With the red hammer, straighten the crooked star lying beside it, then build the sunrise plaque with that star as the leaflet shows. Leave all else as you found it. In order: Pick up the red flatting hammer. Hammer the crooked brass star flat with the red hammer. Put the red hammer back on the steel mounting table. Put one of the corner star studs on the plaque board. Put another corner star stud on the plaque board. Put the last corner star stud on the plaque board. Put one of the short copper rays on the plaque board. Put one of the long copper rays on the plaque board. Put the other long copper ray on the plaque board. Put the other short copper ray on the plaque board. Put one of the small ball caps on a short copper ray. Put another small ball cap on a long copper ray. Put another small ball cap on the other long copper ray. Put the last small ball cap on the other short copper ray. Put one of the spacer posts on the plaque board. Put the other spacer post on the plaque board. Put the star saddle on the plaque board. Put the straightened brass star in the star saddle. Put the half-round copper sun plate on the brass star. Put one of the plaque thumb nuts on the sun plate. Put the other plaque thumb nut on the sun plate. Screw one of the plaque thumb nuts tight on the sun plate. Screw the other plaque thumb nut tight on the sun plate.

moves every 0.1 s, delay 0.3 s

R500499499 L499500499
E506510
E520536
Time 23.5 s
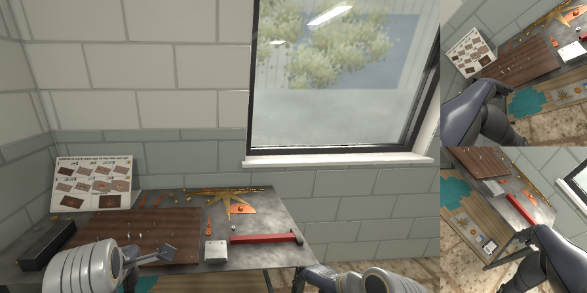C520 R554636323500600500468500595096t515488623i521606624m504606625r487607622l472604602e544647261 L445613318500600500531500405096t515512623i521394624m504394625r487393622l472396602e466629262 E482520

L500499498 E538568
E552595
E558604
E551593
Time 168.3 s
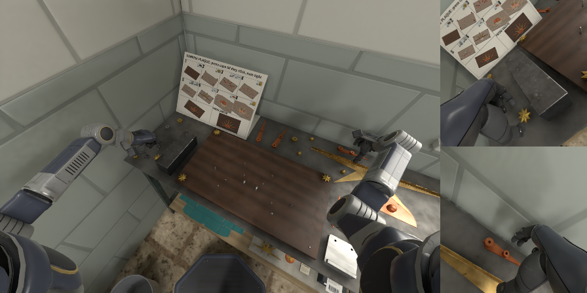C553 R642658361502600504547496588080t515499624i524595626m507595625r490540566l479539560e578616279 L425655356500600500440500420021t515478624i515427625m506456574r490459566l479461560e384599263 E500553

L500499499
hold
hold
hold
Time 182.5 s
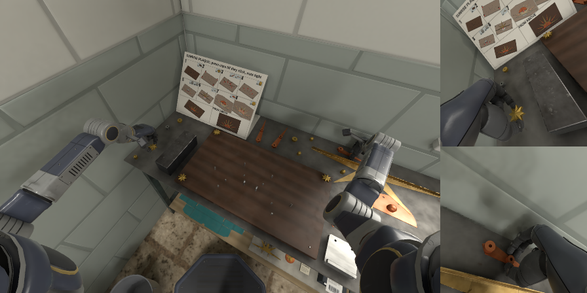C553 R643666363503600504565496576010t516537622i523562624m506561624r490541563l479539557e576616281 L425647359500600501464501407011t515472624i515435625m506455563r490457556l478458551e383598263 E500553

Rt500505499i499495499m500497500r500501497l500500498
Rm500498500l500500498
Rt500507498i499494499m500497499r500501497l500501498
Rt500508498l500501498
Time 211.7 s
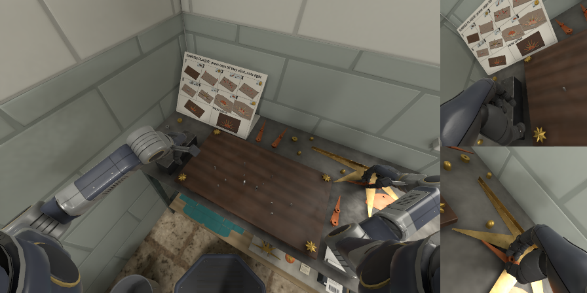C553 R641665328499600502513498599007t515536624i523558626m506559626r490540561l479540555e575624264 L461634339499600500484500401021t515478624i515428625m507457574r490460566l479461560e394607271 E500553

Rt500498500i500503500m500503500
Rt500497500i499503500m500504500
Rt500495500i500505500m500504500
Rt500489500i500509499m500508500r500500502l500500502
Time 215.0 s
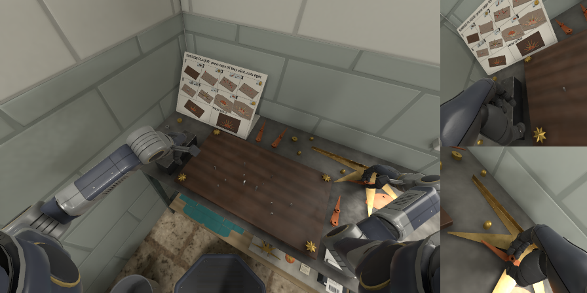C553 R641666328498600502519498598009t516537622i523561624m506561624r490540562l479540556e574625264 L461634339499600500484500401021t515478624i515428625m507457574r490460566l479461560e394607271 E500553

Rt501513496r500501497l500501498
Rm499491497l500501498
hold
R499494499t501514495i498492498r499501499l500501499 L493499499
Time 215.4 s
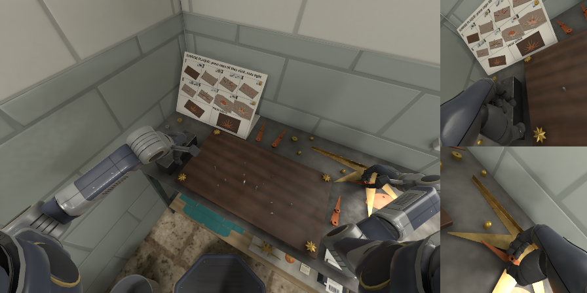C553 R641665328498600502519498598008t516537622i524560624m507561624r491540559l479540553e574625264 L461634339499600500484500401021t515478624i515428625m507457574r490460566l479461560e394607271 E500553

R498483499 L480497499
R486474502501505500500m500490496r499502499l500501499 L467496499
R467470505501512499500 L457495498e481493472
R450472506500517499500 L457495498e482492473
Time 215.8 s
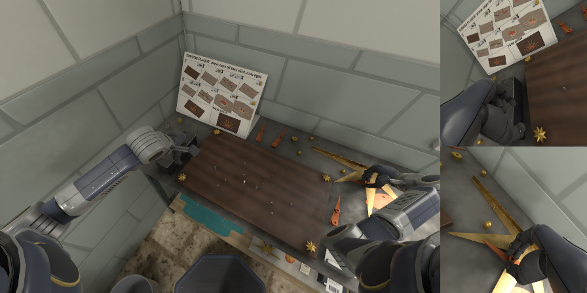C553 R641664328498600502519498598007t516538623i524559624m506560625r490541557l478541552e574625264 L458634338499600500484500401021t515478624i515428625m507457574r490460566l479461560e392607268 E500553

R443474508500519499500t501515494i499492497m500490495 L465496499e488494479
R441479509501520499500 L478497499e493496488
R440485510501521499500
R439490510500522499500
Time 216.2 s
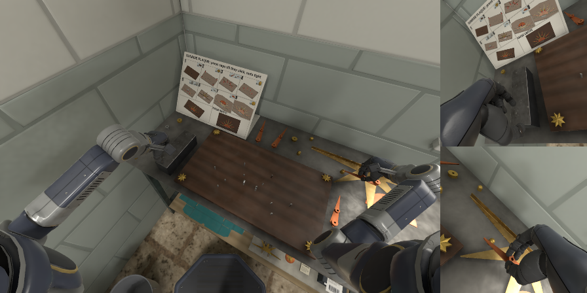C553 R626652330500600503537497593006t516537623i523558625m506560625r490543556l478542551e560630259 L442632338499600500484500401021t515478624i515428625m507457574r490460566l479461560e385604257 E500553

R439494510500522499500 L501500500
R438497510501522499500
R438498510500522499500
R438499510500522499500
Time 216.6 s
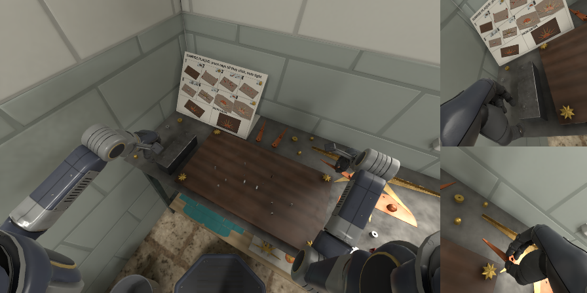C553 R599646335504600503565495576006t517538623i524558624m506560625r490543556l478542551e551633250 L438632338499600500484500401021t515478624i515428625m507457574r490460566l479461560e384603256 E500553

R438500511500523499500
R438501511499523499500
R439503510499522499500
R443505509499521500500
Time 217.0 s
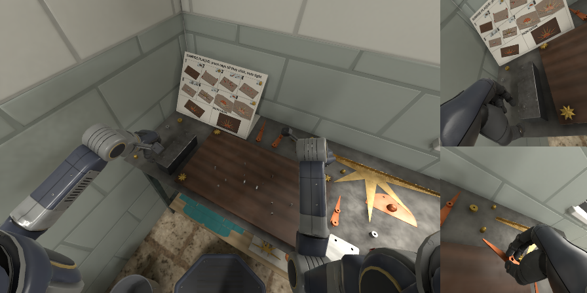C553 R572645339507600503586492551006t517538623i524557624m506560625r490543556l478542551e549632256 L438632339499600500484500401021t515478624i515428625m507457574r490460566l479461560e385603256 E500553

R450506508499518500500 L500499498
R456506508499516500500e466483527
R457508508499517500500e451480520
R453510507499517500500e446475518
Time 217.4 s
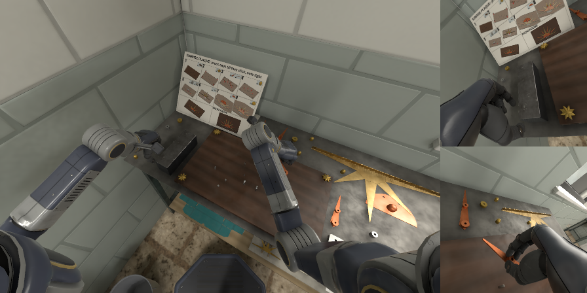C553 R546647343509600500597491521006t517538623i524557624m506560625r490543556l478542551e541627271 L438632338499600500484500401021t515478624i515428625m507457574r490460566l479461560e385603256 E500553

R458510506499514500500t500515495i498493498m499489495e458475516
R470507504499510500500e473479514
R485503502
R496500500500502501500
